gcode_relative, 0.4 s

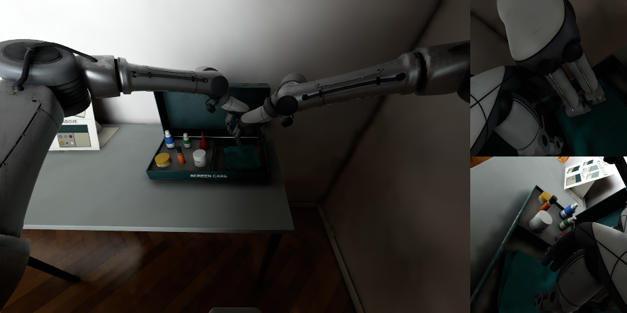R 639 -53 136, 11 -2 -99, 20 98 0, 42, tips 14 22 134, 26 80 135, 7 80 135, -11 43 71. L 712 -18 137, 12 2 -99, -15 99 0, 42, tips 14 -21 134, 26 -80 135, 7 -79 135, -11 -44 71. Base. Head 0 42. Camera 141 0 523, 74 0 -67, 0 -100 0

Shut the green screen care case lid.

T1 G91 G1 X-3.5 Y-15.0 Z10.6 A0.5 B1.9 C-13.3 S41.9
T2 G91 G1 X-24.8 Y39.2 Z10.0 A-0.4 B1.9 C14.9 S42.5
